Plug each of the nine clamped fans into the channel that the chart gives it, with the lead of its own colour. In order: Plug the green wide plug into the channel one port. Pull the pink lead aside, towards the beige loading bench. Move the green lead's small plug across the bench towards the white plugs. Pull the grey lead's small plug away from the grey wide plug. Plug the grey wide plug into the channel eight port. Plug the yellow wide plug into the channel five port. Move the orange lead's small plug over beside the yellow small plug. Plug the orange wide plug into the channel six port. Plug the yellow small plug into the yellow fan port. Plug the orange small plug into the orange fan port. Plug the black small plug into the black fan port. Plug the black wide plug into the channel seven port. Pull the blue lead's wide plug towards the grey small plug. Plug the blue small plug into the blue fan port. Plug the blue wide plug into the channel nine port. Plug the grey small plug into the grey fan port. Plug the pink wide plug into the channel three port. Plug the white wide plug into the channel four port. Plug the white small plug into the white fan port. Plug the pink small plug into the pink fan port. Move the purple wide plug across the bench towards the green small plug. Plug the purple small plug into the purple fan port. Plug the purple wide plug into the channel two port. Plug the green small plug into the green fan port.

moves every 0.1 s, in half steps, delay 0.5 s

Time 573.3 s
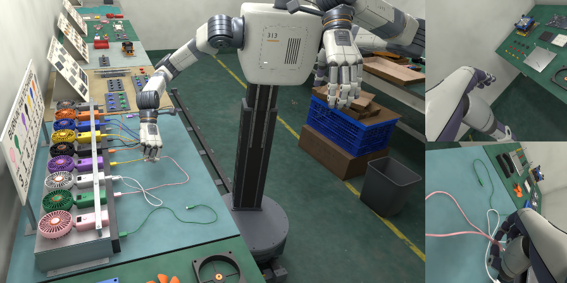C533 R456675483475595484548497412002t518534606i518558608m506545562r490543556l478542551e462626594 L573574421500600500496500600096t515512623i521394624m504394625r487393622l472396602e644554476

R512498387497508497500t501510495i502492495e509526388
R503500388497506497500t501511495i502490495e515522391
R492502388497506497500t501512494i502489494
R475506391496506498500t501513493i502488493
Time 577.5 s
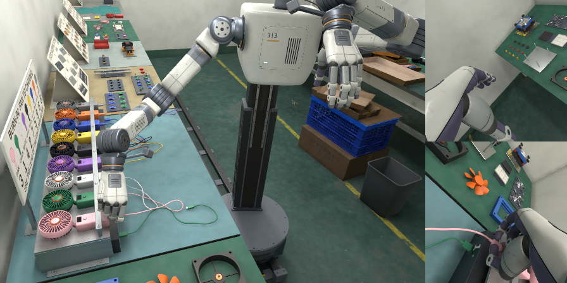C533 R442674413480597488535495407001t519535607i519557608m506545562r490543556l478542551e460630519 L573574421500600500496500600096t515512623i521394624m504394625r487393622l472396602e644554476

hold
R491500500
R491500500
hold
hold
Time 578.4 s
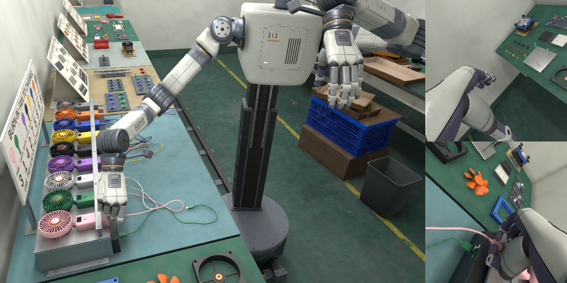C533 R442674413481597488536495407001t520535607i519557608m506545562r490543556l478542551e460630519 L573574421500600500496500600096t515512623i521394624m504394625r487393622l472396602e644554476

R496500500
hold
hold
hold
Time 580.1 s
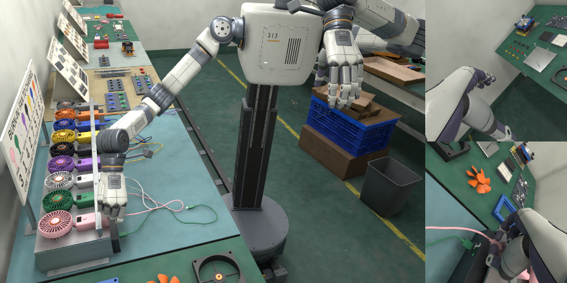C533 R442674413479597492536500407001t520535607i519557608m506545562r490543556l478542551e460629517 L573574421500600500496500600096t515512623i521394624m504394625r487393622l472396602e644554476

R496500498
R498500499
hold
R496498500
hold
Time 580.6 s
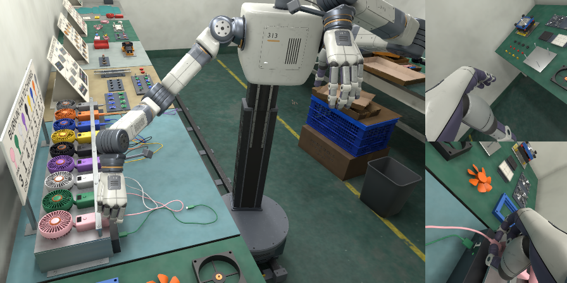C533 R442674413478597494536502407001t520535607i519557608m506545562r490543556l478542551e461629516 L573574421500600500496500600096t515512623i521394624m504394625r487393622l472396602e644554476

hold
hold
hold
hold
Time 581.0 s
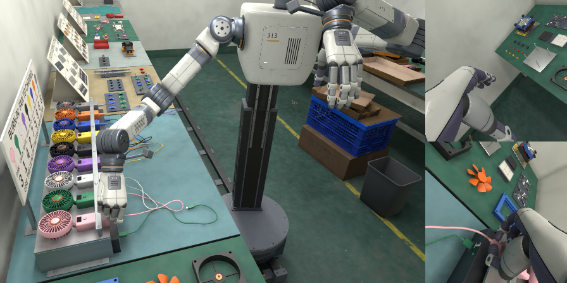C533 R442674413478597494536502407001t520535607i519557608m506545562r490543556l478542551e461629516 L573574421500600500496500600096t515512623i521394624m504394625r487393622l472396602e644554476

R495500498504498502500t499516490
R494500499505498502500
R492498499498502499500
R492500499490506498500
R490500498492504499500
R489500500502500501500
R490500498504498502500
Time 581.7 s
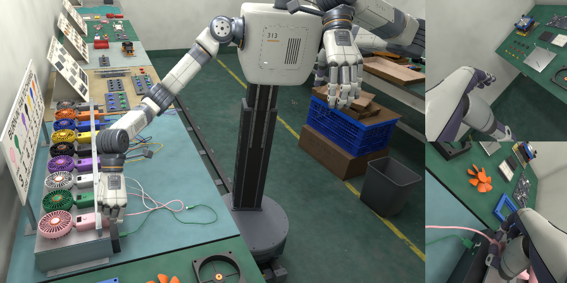C533 R442674413478597495536503407001t520535607i519557608m506545562r490543556l478542551e461628516 L573574421500600500496500600096t515512623i521394624m504394625r487393622l472396602e644554476

hold
hold
hold
R492500499505498502500t498519488i503483489
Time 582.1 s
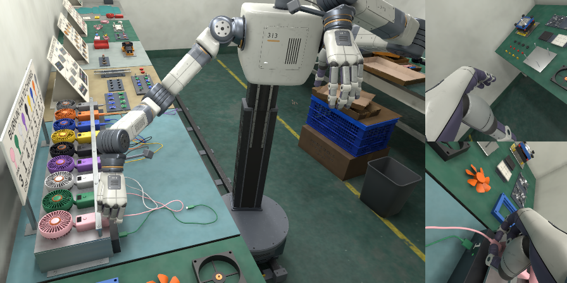C533 R442674413479597492534500406001t520535607i519557608m506545562r490543556l478542551e461629517 L573574421500600500496500600096t515512623i521394624m504394625r487393622l472396602e644554476

R490500498509496504500
R490500498500502500500i503483488
R490500498486508496500
R490500498494504498500
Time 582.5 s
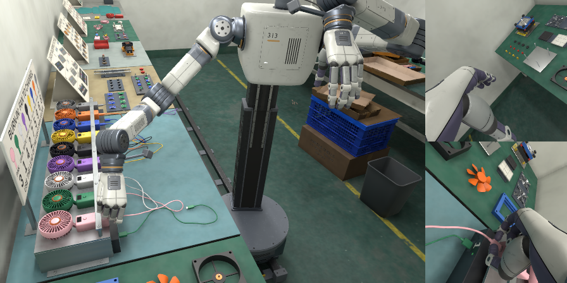C533 R442674413478597494535502406001t520535607i519557608m506545562r490543556l478542551e461629516 L573574421500600500496500600096t515512623i521394624m504394625r487393622l472396602e644554476

R490500498509494504500
R490498498507496503500
R490500498496502500500
hold
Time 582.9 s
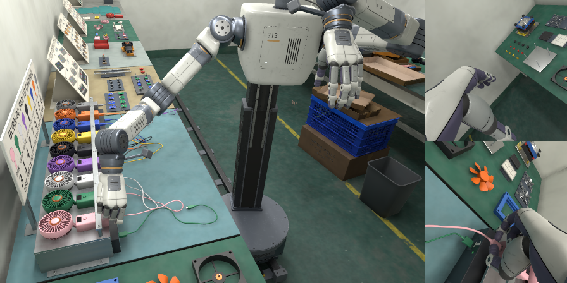C533 R442674413477597496536505407001t519535607i519557608m506545562r490543556l478542551e461628514 L573574421500600500496500600096t515512623i521394624m504394625r487393622l472396602e644554476

R490498498498500499500
hold
hold
R490500498
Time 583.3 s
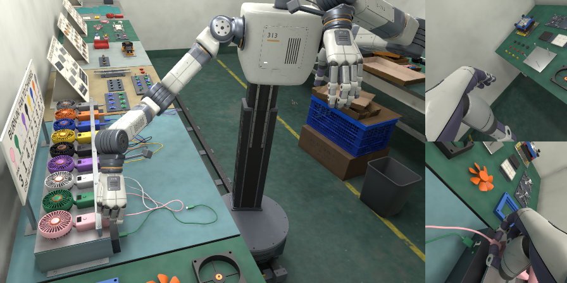C533 R441674413477597496536505407001t519535607i519557608m506545562r490543556l478542551e461628514 L573573421500600500496500600096t515512623i521394624m504394625r487393622l472396602e644554476

hold
hold
R495500498
R500500500t499515491i502487492
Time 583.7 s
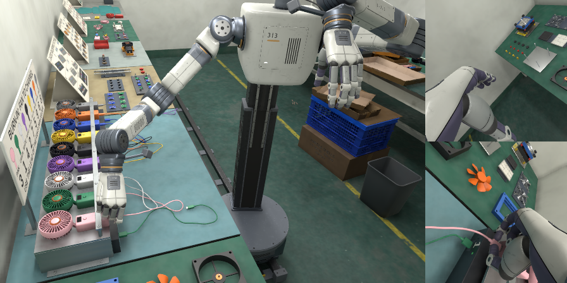C533 R441674413478597494536502407001t519535607i519557608m506545562r490543556l478542551e461628515 L573573421500600500496500600096t515512623i521394624m504394625r487393622l472396602e644554476

Rt499505497i500495497
Rt500499500i500501500
Rt501496501i501503500
Rt501494501i500505500
Rt500495501i500506500m500499505r500498504l500500503
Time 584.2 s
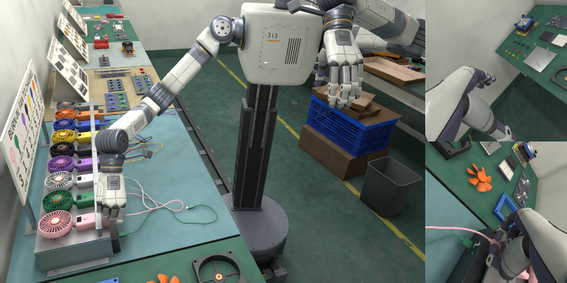C533 R441674413478597494536503407001t519535607i519557608m506545562r490543556l478542551e460628515 L573573421500600500496500600096t515512623i521394624m504394625r487393622l472396602e644554476

Rt499498499i499504500m500499506r500499504l500499503
Rt498500499m500500506r500498507l501498506
Rm500500506l500499503
Rm500500505r500500503l500500503
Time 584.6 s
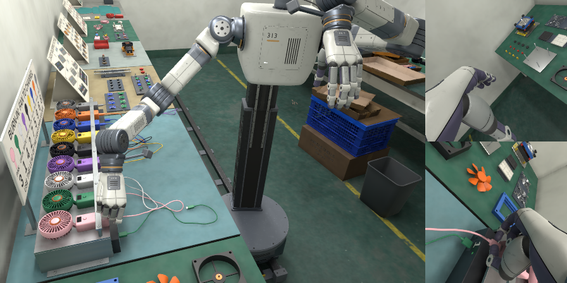C533 R441674413478597494535502406003t519534607i519558608m506545562r490543556l478542551e460628516 L573574421500600500496500600096t515512623i521394624m504394625r487393622l472396602e644554476

Rm500500504r500500502l500500502
Rr500500502
Rm500500501
Rr500500501l500500501
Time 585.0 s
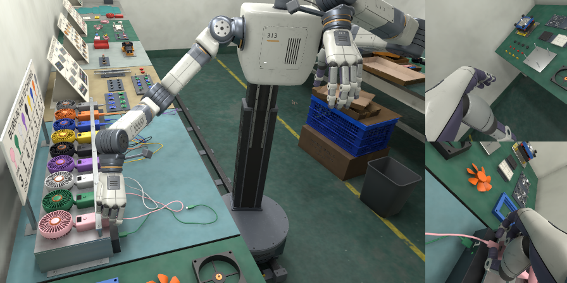C533 R441674413478597494535502407009t518529607i518564608m506544568r490541561l478540555e460628516 L573574421500600500496500600096t515512623i521394624m504394625r487393622l472396602e644554476

hold
hold
R504504502495502511500l501499501
R508506506490502522500
R511508509486502531500
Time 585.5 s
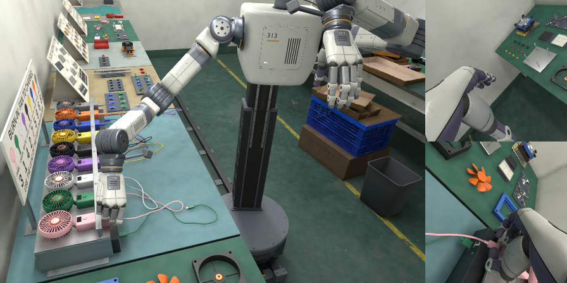C533 R441674413478597494535502407009t517529607i518564608m506544574r490541565l478540559e460628516 L573574421500600500496500600096t515512623i521394624m504394625r487393622l472396602e644554476

R511508509486502531500
R509508508486502531500
R508510506487502529500
R507514505488502532500
R505518502490502528500
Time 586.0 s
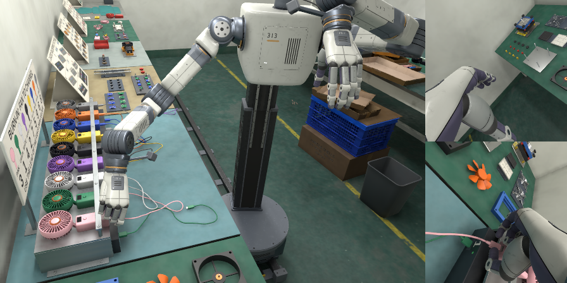C533 R442675413469595491534502406009t517529607i518564608m506544574r490541566l479539560e460630518 L573574421500600500496500600096t515512623i521394624m504394625r487393622l472396602e644554476

R504514502491502520500
hold
hold
Rt500505500i500495500
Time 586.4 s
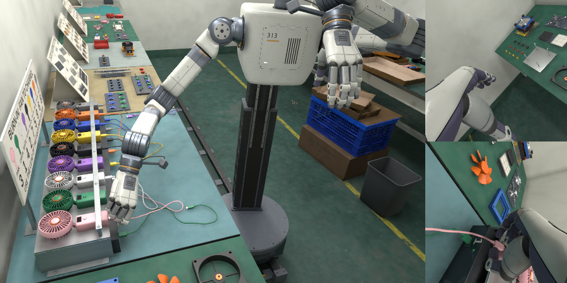C533 R443676414451585483533500406009t517529607i518564608m506544574r490541566l479539560e461634525 L573574421500600500496500600096t515512623i521394624m504394625r487393622l472396602e644554476

hold
Ri500494500
Ri501494500
Rt500501500i501494500
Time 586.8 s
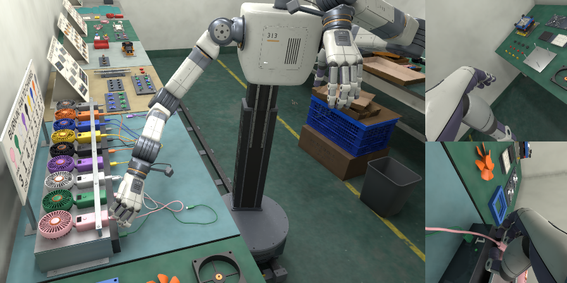C533 R443678414441578480532500405009t517529607i518564608m506544574r490541566l479539560e464638528 L573574421500600500496500600096t515512623i521394624m504394625r487393622l472396602e644554476

Rt500502499i501494499
Rt500503500i501494499
Rt500503500i501495499
R500498500501500498500t500504500i500495499
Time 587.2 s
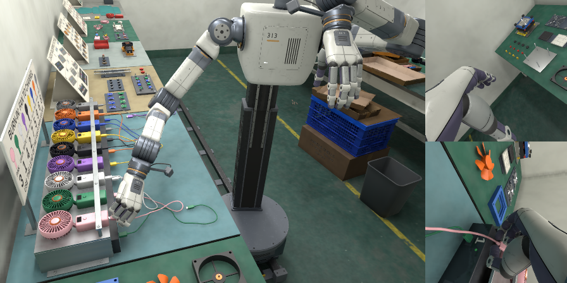C533 R443678414441578480532500405002t518534607i518559608m506544574r490541566l479539560e464638528 L573574421500600500496500600096t515512623i521394624m504394625r487393622l472396602e644554476

R498496499505500489500t500505499
R497492497508500477500t500505499
R495488496510500472500t500501499i500498499
R497488497509500469500t500505497i501494496m500500499r500500499l500500499
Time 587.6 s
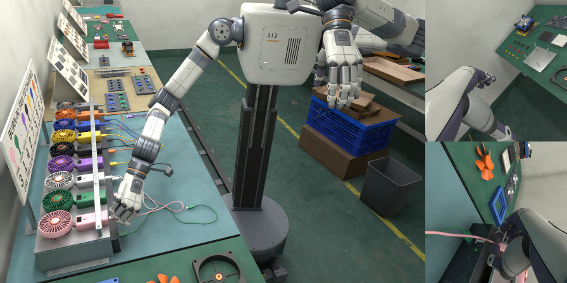C533 R443678414441578480532500405000t518536607i519552608m506544574r490541566l479539560e464638528 L573574421500600500496500600096t515512623i521394624m504394625r487393622l472396602e644554476

R495486496509500469500t501509494i502491493m500500497r500500497l500500497
R493488495510500472500t501512493i502489492m500500497l501500497
R490490493506500481500t501511494i502490493m500500497r500500497
R484496493504500491500m500500497r500500497l501501497
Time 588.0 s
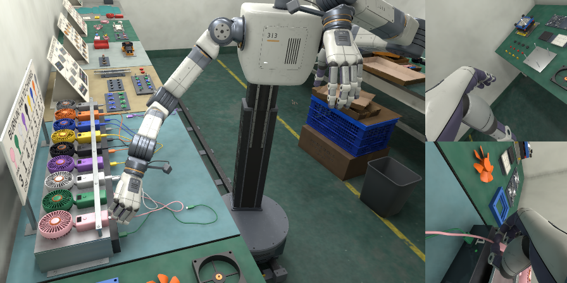C533 R444677414449584483532500405000t518538607i519551609m506544574r490541566l479539560e463637527 L573574421500600500496500600096t515512623i521394624m504394625r487393622l472396602e644554476

R481500494509500500500m500500497
R478500495512500503500m500500497r500500497l500500498
R478500495496500498500m500500497r500500497l500500498
R476500496481502494500m500500497l500500498
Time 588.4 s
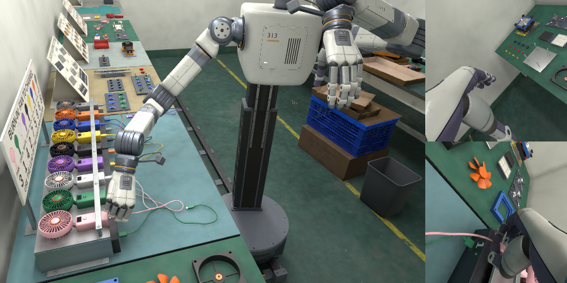C533 R444675414466593489532500405000t519540606i520548607m506544570r490540563l479539557e460632522 L573574421500600500496500600096t515512623i521394624m504394625r487393622l472396602e644554476

R477502497485502495500m500500497r500501498l500501498
R479500498501502503500
Rm500501498r499501499l500501499
R479502497505500502500r499501499l500501499
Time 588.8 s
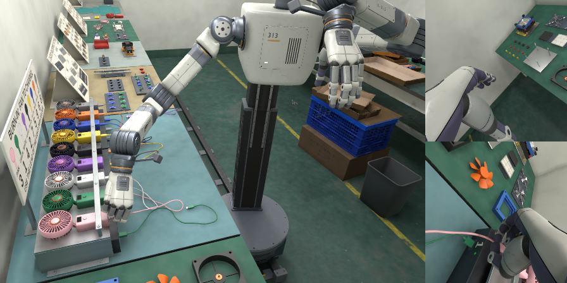C533 R443675414466594493533505406000t519539606i520548606m506544567r490540560l479539554e460630519 L574573421500600500496500600096t515512623i521394624m504394625r487393622l472396602e645554476

hold
Rr500501499l500501499
Rr500502499
R486500498
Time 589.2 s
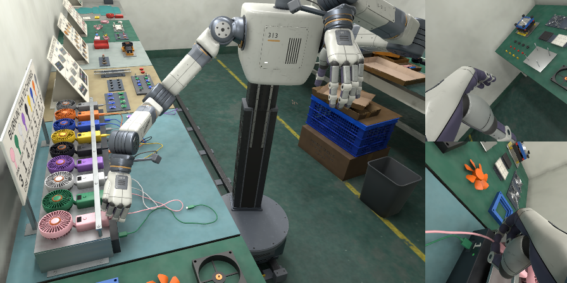C533 R443675413468594488532499405000t519539606i520549606m506544564r491541557l479540552e460632522 L574573421500600500496500600096t515512623i521394624m504394625r487393622l472396602e645554476

R495500498
R503502499
R504502500
hold
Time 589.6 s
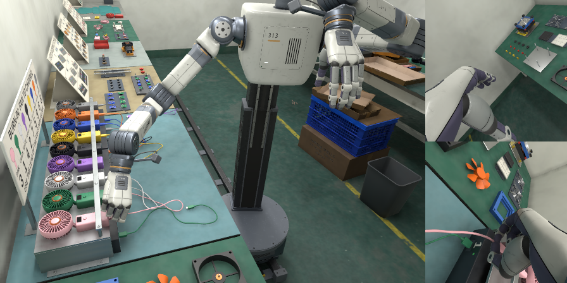C533 R443675413468594489532500405000t519539606i520549606m506545563r490542556l478542551e460631521 L574573421500600500496500600096t515512623i521394624m504394625r487393622l472396602e644554476

R496500500
R492500499
hold
R494500499
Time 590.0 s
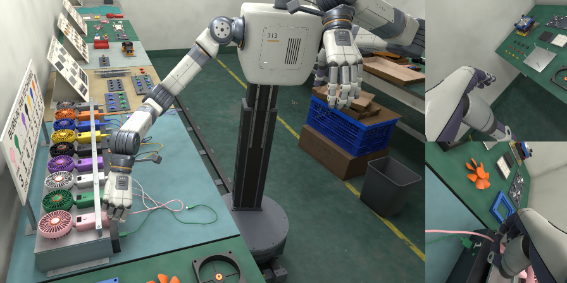C533 R443675413467594489532500405000t519539606i520549607m506545563r490543556l478542551e460631521 L573574421500600500496500600096t515512623i521394624m504394625r487393622l472396602e644554476

hold
hold
R498500499
R500500500
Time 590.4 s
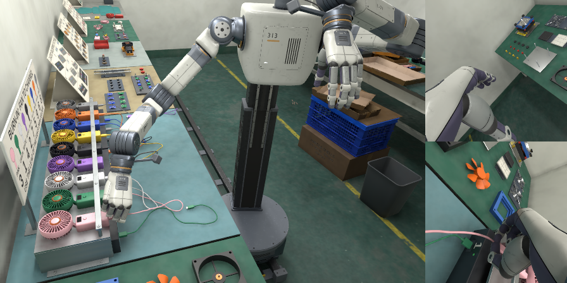C533 R443675413467594489532500405000t519539606i520549607m506545563r490543556l478542551e460631521 L573574421500600500496500600096t515512623i521394624m504394625r487393622l472396602e644554476

Rt500506496i501496496m500500502r500499502l500499501
Rt499497499i499508500m500499506r500498505l501498505
Rt499490501i498515501m500497509r500496507l501497506
R501500498t499488502i497516502m500499509r500498507l501498506
Rt499489502
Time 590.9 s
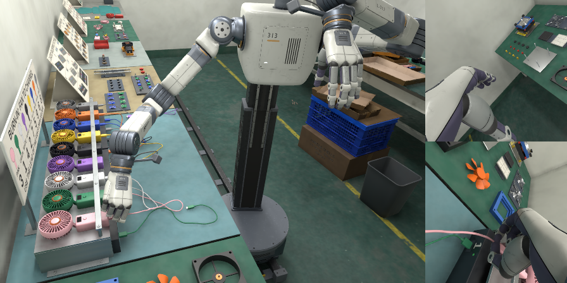C533 R443675413467594489532500405000t519539606i520549607m506545563r490543556l478542551e460631521 L573574421500600500496500600096t515512623i521394624m504394625r487393622l472396602e644554476

Rt499496500i499503500r500500502l500500503
Rt500500499r500500502
hold
hold
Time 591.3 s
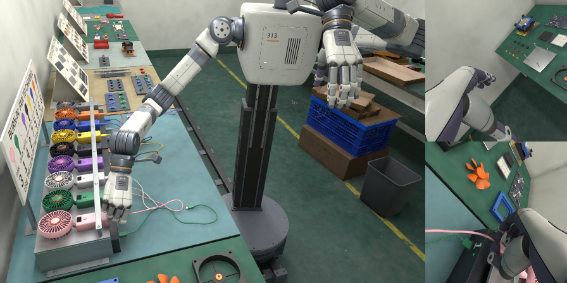C533 R443675413467594489532500405000t519536605i520556607m506543569r490541561l479540555e460631521 L573574421500600500496500600096t515512623i521394624m504394625r487393622l472396602e644554476

Rt500501500
hold
hold
R517482512t500499500i500501500
R535464524
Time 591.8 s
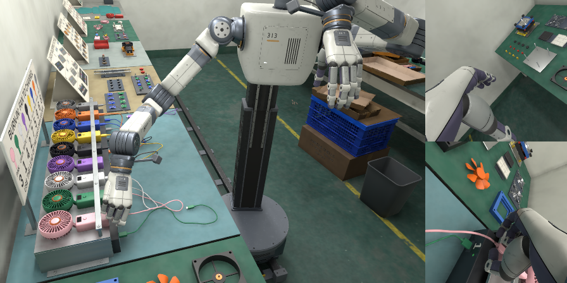C533 R443675413467594489532500405010t518529606i517566608m506543574r490540566l479539560e460631521 L573574421500600500496500600096t515512623i521394624m504394625r487393622l472396602e644554476

R556454553
R564460578e485518574
R552474606
R531482614
R511492605
R503496582
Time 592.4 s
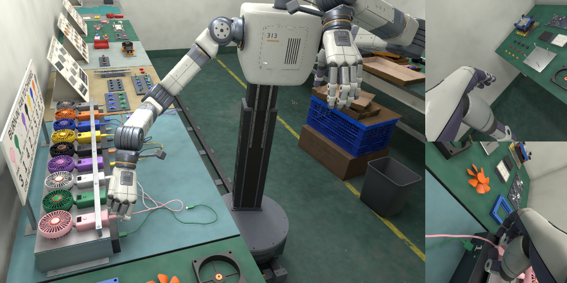C533 R447671415467594489532500405011t518528606i517566608m506543574r490540566l479539560e459632523 L573574420500600500496500600096t515512623i521394624m504394625r487393622l472396602e644554476

R499498567
R499498563
R498498565
R498498565
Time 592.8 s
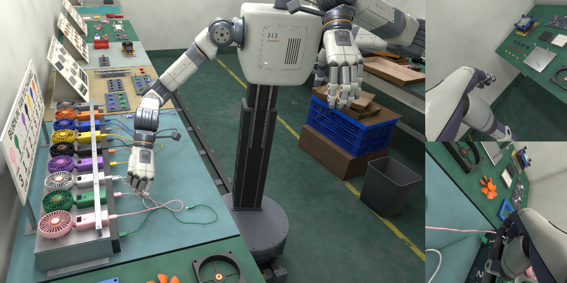C533 R456666435467594488532499405012t518528606i517566608m506543574r490540566l479539560e455634540 L573574421500600500496500600096t515512623i521394624m504394625r487393622l472396602e644554476

R498498565
R500498565
R498498565
R496498564
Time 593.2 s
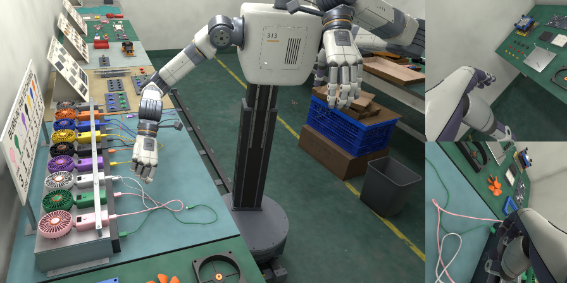C533 R456665448467594489532500405012t518528606i517566608m506543574r490540566l479539560e452632555 L573574420500600500496500600096t515512623i521394624m504394625r487393622l472396602e644554476

R495498566
R495498566
R492498564
R488500562501500498500
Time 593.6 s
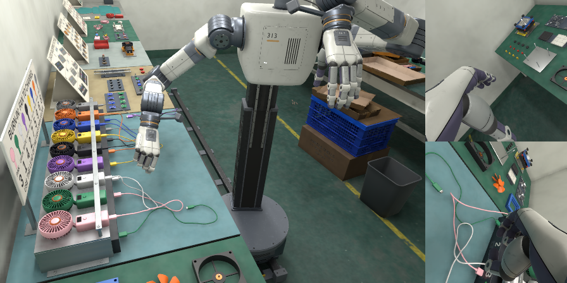C533 R456665461467594489532500405012t518528606i517566608m506543574r490540566l479539560e453630567 L573574421500600500496500600096t515512623i521394624m504394625r487393622l472396602e644554476

R485500563502500496500e526486561
R485502563e527484562
R485502563502500496500
R484502563
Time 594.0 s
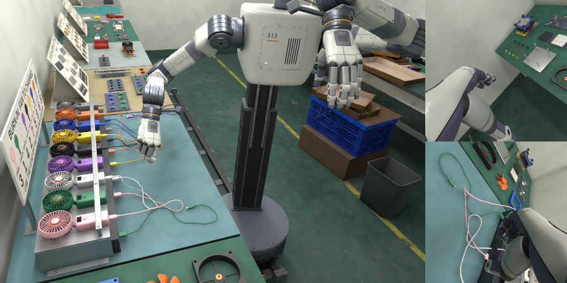C533 R455664473468594489532500405012t518528606i517566608m506543574r490540566l479539560e455628580 L573574421500600500496500600096t515512623i521394624m504394625r487393622l472396602e644554476

R480500561502500496500e534486552
R480502561e545500546
R480502561502500496500e554512541
R482502562503500497500e558514538
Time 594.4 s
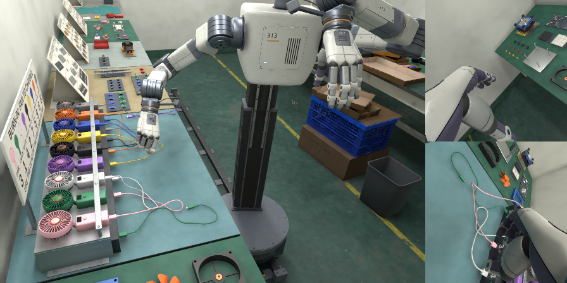C533 R452664487469595489532500405012t518528606i517566608m506543574r490540566l479539560e461624596 L573574421500600500496500600096t515512623i521394624m504394625r487393622l472396602e645554476

R482500562502500496500e558514532
R482502562502500496500e558514527
R482502562502500496500e556516522
R480502561502500496500e554516517
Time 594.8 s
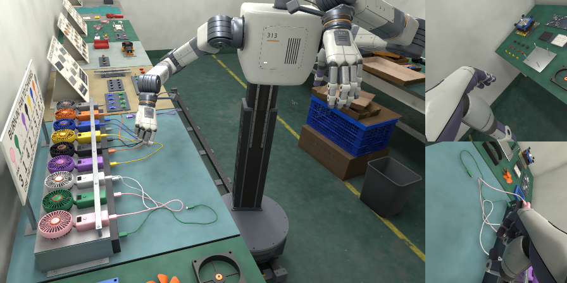C533 R449665497471595490532500405012t518528606i517566608m506543574r490540566l479539560e466623603 L573574421500600500496500600096t515512623i521394624m504394625r487393622l472396602e645554476

R480502561502500496500e551516513
R481502564502498496500e548514510
R482502562502498496500e537502514
R482502562e526488520
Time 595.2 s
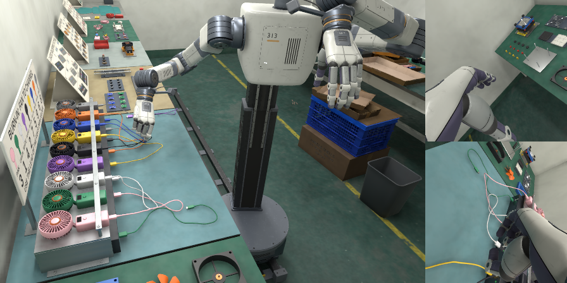C533 R446665509473596490532500405012t518528606i517566608m506543574r490540566l479539560e478625610 L573574421500600500496500600096t515512623i521394624m504394625r487393622l472396602e644554476

R480502561503500497500e520480524
R482502562e518480523
R480502561502500496500
R482502562502500496500
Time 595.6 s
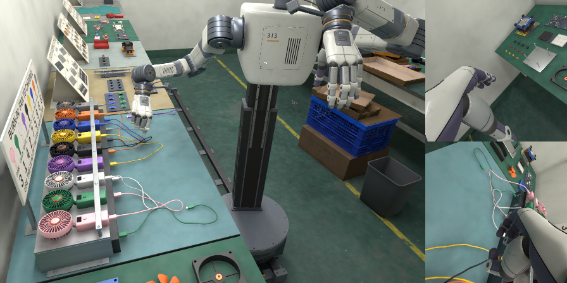C533 R442665521476597491533499406012t518528606i517566608m506543574r490540566l479539560e488628613 L573574421500600500496500600096t515512623i521394624m504394625r487393622l472396602e644554476

R480502561502500495500e518496508
R482504562e522510499
R480506561e522512499
R480506561e520512498
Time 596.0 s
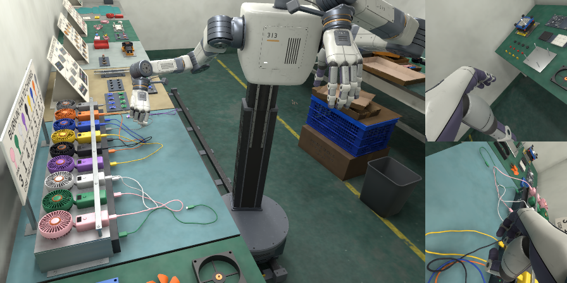C533 R439665533477597492533500406012t518528606i517566608m506543574r490540566l479539560e493626617 L573574421500600500496500600096t515512623i521394624m504394625r487393622l472396602e645554476

R480508561e518514493
R480508561e515510496
R480510561
R480510561
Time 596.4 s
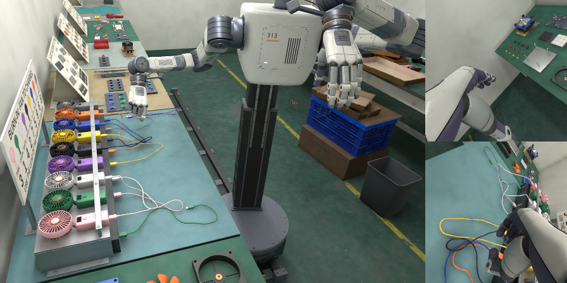C533 R435666545480598493533500406012t518528606i517566608m506543574r490540566l479539560e497624619 L573574421500600500496500600096t515512623i521394624m504394625r487393622l472396602e645554476

R480510561e503500499
R481510559e502512490
R481510559e500510491
R478510560
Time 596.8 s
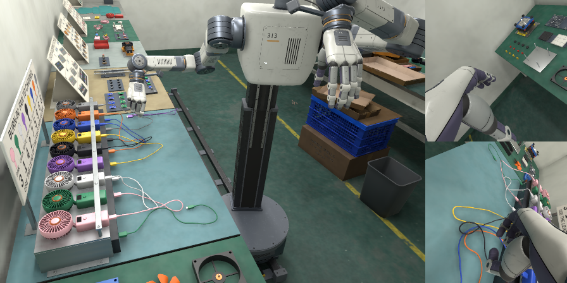C533 R431667557480598492533500406012t518528606i517566608m506543574r490540566l479539560e500627619 L573574421500600500496500600096t515512623i521394624m504394625r487393622l472396602e644554476

R478510560
R476512564
R471518581
R463526600
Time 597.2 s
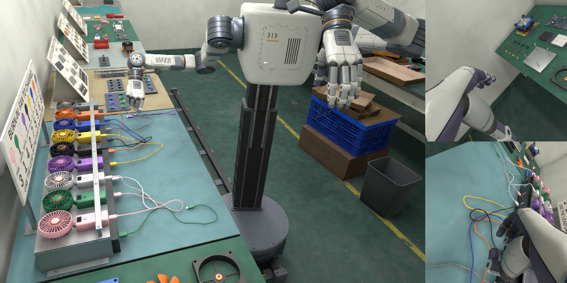C533 R427669569480598492533500406012t518528606i517566608m506543574r490540566l479539560e501627619 L573573421500600500496500600096t515512623i521394624m504394625r487393622l472396602e644554476

R455538609
R452544601
R459544580
R467536560
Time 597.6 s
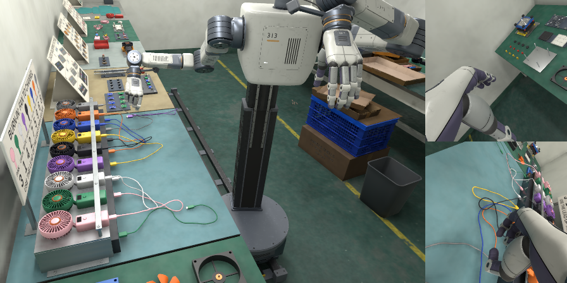C533 R423671581480598493533500406012t518528606i517566608m506543574r490540566l479539560e500626619 L573574421500600500496500600096t515512623i521394624m504394625r487393622l472396602e645554476

R482520531
R493508512
hold
hold
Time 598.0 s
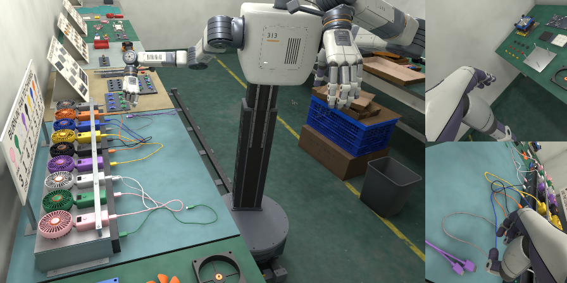C533 R415679600480598492533499406012t518528606i517566608m506543574r490540566l479539560e493622620 L573574421500600500496500600096t515512623i521394624m504394625r487393622l472396602e645554476

hold
R494524499t500498500i500501500
R488548497
R483566493501500498500
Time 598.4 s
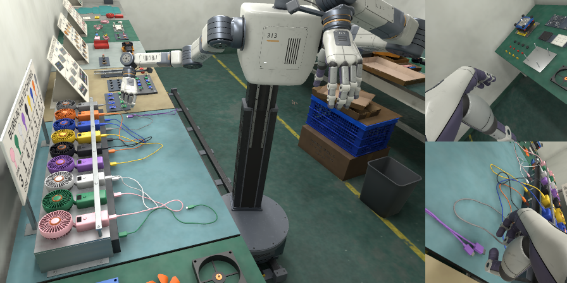C533 R411682606480598492533500406012t518528606i517566608m506543574r490540566l479539560e487621618 L573574421500600500496500600096t515512623i521394624m504394625r487393622l472396602e644554476

R482568492
R484564493
R489552495
R495530498
